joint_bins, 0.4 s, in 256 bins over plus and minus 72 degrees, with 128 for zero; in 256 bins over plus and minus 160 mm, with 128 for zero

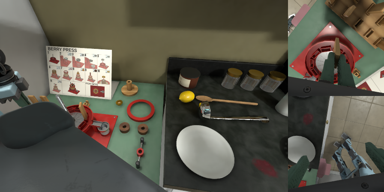R joints 130 57 -75 114 -60 115 -74, 349 -276 1261, 0 0 -100, -64 -76 0, 110. L joints 68 125 -73 115 -77 69 -43, 179 619 1026, 0 0 -100, 55 84 0, 8. Torso joints 486. Base. Head 33 43. Camera 123 45 1414, 61 40 -68, 54 -84 0

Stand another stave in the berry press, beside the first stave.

128 128 128 128 128 128 128 255 120 118 150 143 126 135 197 0 128 128 128 128 128 128
